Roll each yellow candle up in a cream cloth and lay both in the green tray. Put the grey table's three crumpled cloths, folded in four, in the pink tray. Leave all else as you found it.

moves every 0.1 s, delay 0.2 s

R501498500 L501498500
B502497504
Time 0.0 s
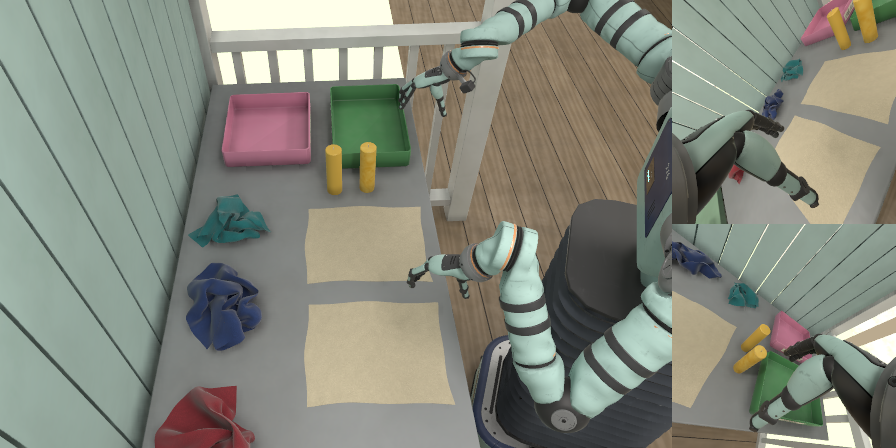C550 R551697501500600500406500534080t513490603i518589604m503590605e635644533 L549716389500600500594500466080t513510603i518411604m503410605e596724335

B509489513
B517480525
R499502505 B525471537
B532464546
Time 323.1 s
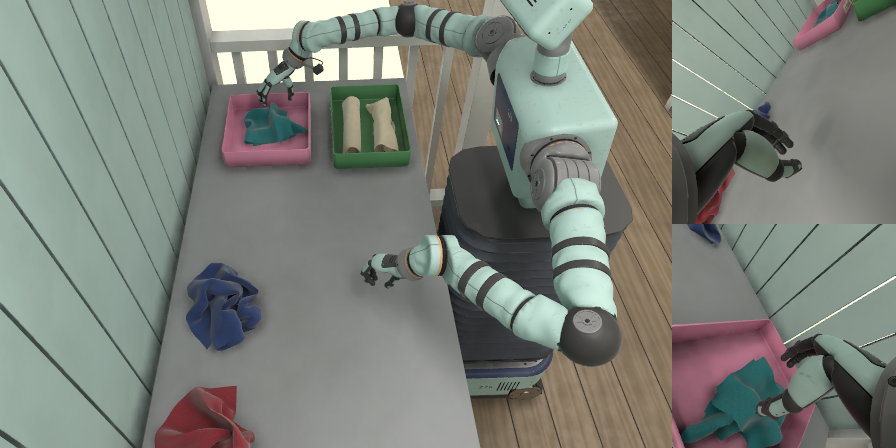C550 R459734560492600501407493464062t513502605i518577605m503576606e552692597 L524744411492600503591509460018t513476604i518446605m504445605e596685346

R508492485498504500500
R504496493
R502498499499500500500
hold
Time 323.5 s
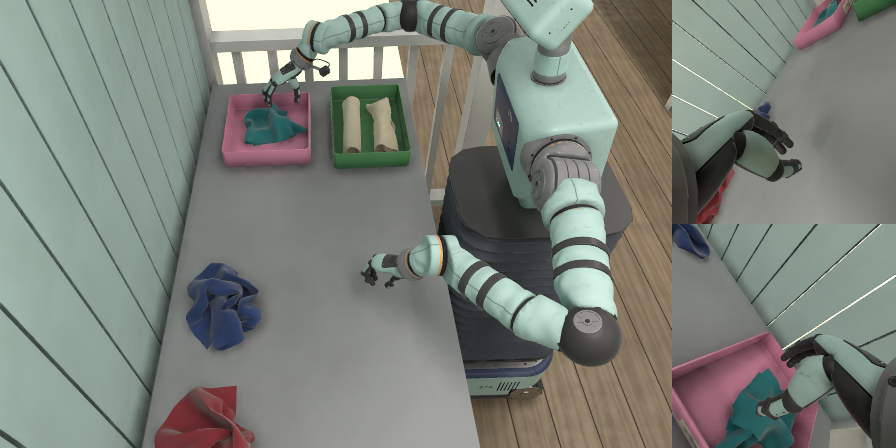C550 R463729552491600498404491472062t513502605i518577605m503576606e552690597 L524744411492600503591509460018t513476604i518446605m504445605e596685346

hold
hold
hold
R500498500
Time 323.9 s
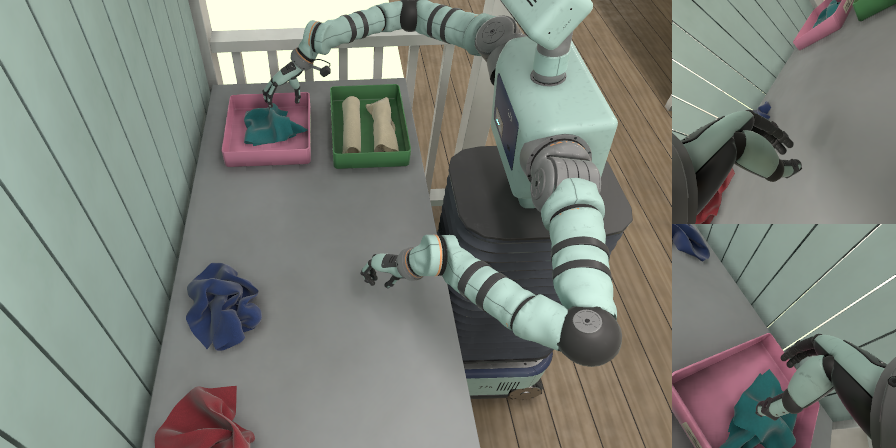C550 R463729552491600498405491472062t513502605i518577605m503576606e553690598 L524744411492600503591509460018t513476604i518446605m504445605e596685346

hold
hold
R501502501500504500500i500497500m500498500
R502505502500507500500t500506500i500492500m500493500
R502508502500510499500t500511500i500487500m500488500
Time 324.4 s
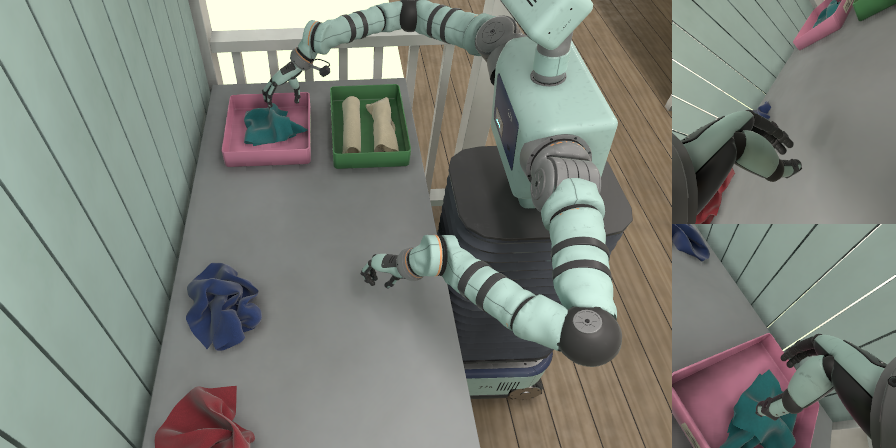C550 R463730552491600498404491474061t513502605i518576605m503576606e552691597 L524744411492600503591509460018t513476604i518446605m504445605e596685346

R502510503500514499500t500511500i500487500m500488500
R502511503500515499500t500510500i500488500m500488500
R502512502500515499500t500510500i500495500m500494500
R502513502500516499500t500509500i500495500m500494500
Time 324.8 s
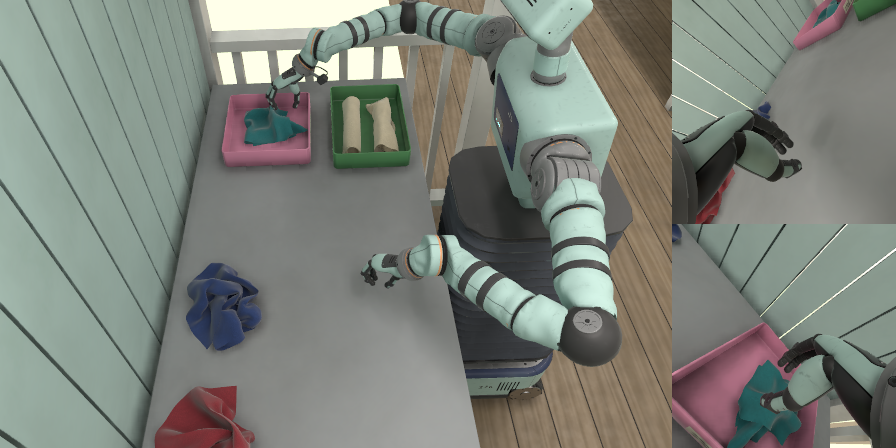C550 R463735554493600499401493493036t513513605i518561605m503562606e552692597 L524744411492600503591509460018t513476604i518446605m504445605e596685346

R501513503500515499500t501508498i500493499m500495499
R501513503500515499500t500501500i500498500m500497500
R502513503500515499500t500506499i500497499m500497499
R502513503500515499500t501516495i500491497m500495498
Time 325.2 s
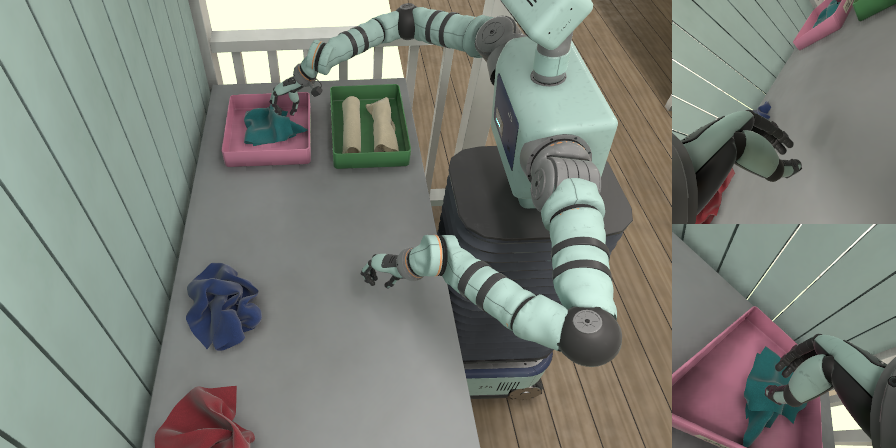C550 R463741555494600500402495517020t513523604i518554605m503556605e550696594 L524744411492600503591509460018t513476604i518446605m504445605e596685346

R501513503500515499500t500501500i500499500m501500500
R501513502500515499500t499495502i500504502m500502501
R501513502500514499500t499491502
R501514503500512499500
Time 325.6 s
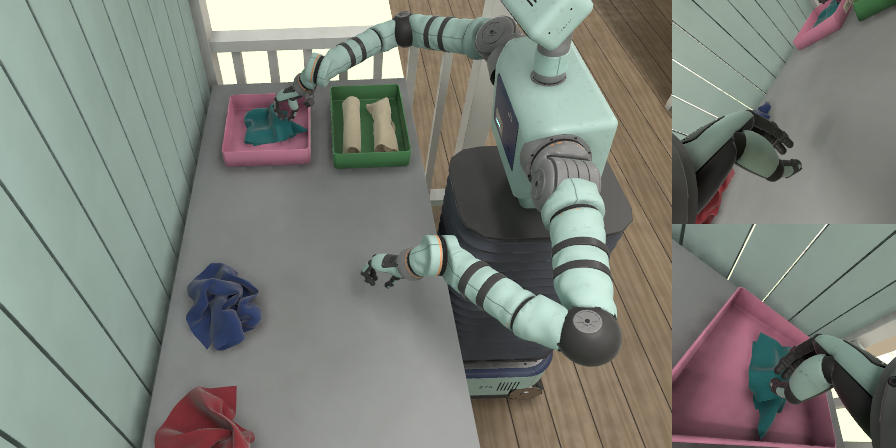C550 R463747556496600501407496537010t513529603i518551604m504554605e548699591 L524744411492600503591509460018t513476604i518446605m504445605e596685346

R501516503500510499500t500498500i500501500m500501500
R501515503500509499500e495505492
R501514503499508499500
R501511501499506499500
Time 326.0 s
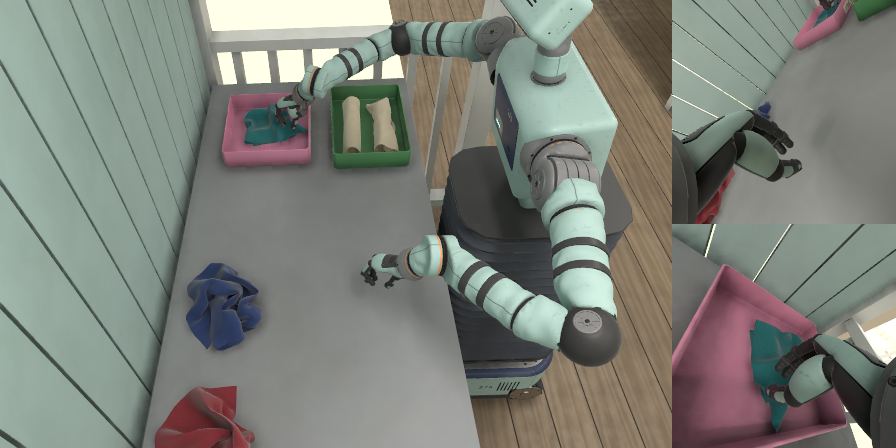C550 R464755557499600501416498554021t512522604i518556606m503556605e546703587 L524744411492600503591509460018t513476604i518446605m504445605e596685346

R501509500500504499500
R501505501
R501502500
R501500500
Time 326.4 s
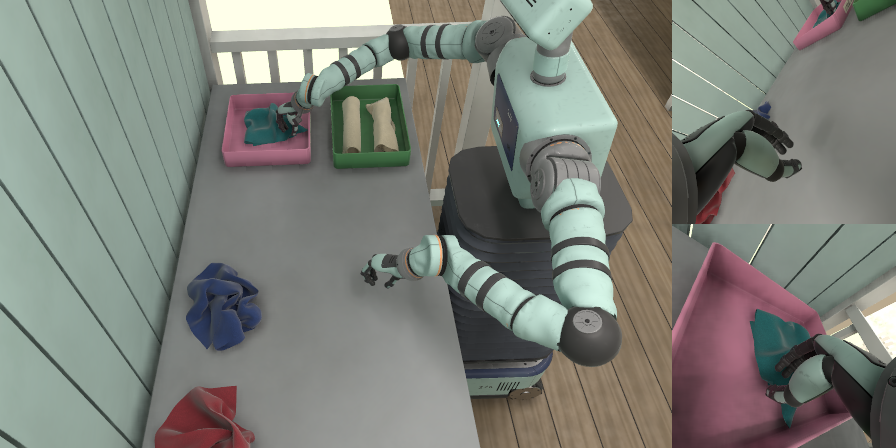C550 R463760557500600500420500560021t512522604i518556606m503556605e545705585 L524744411492600503591509460018t513476604i518446605m504445605e596685346

hold
hold
R501500500
R501501500
R501502501
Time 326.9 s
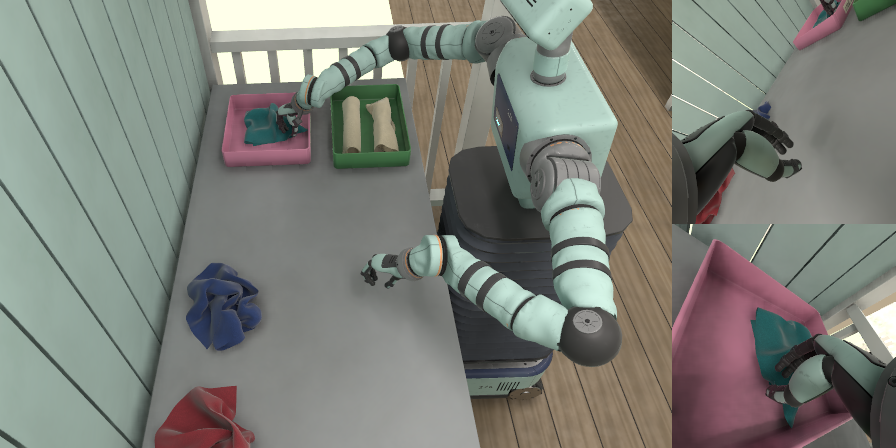C550 R463760557500600500420500560021t512522604i518556606m503556605e545705584 L524744411492600503591509460018t513476604i518446605m504445605e596685346

R501503501
R501503501
R501503501
R500504501
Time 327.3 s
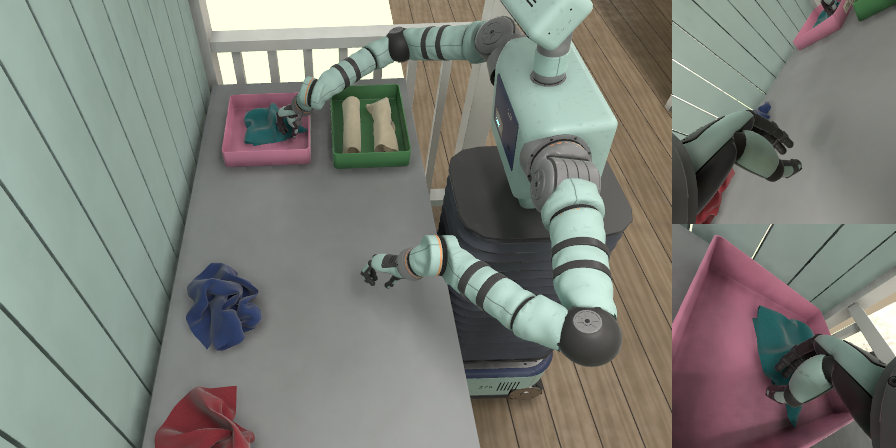C550 R463762557500600500420500560021t512522604i518556606m503556605e545706584 L524744411492600503591509460018t513476604i518446605m504445605e596685346

R500504500
R501502500
R501501500
hold
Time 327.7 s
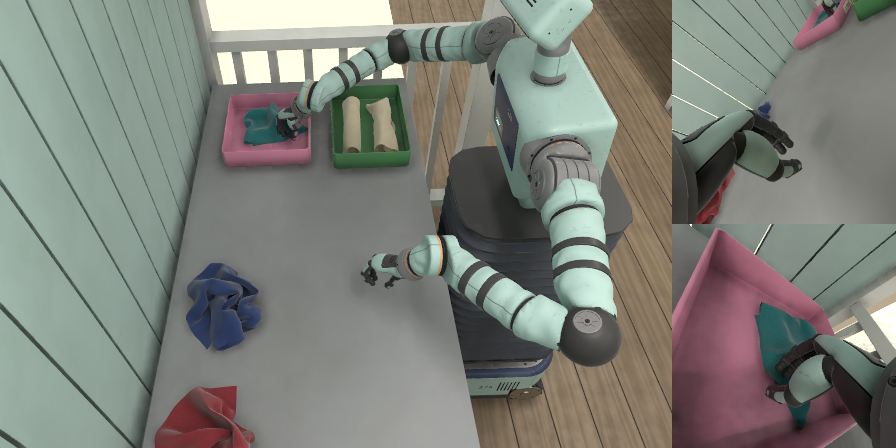C550 R463764558500600500420500560021t512522604i518556606m503556605e545707583 L524744411492600503591509460018t513476604i518446605m504445605e596685346

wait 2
R501499501t500505500i500494500m500495500
hold
Rt500505500i500494500m500495500
Rt500504500i500493500m500495500
